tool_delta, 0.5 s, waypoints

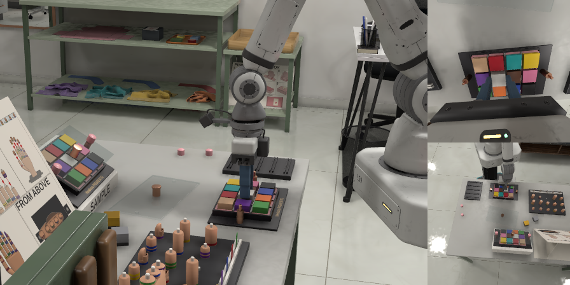R 84 572 1388, 3 100 -2, 20 2 98, 30. Camera 606, 1 32 95, 100 -3 0

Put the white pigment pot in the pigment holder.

R500499503497503500470
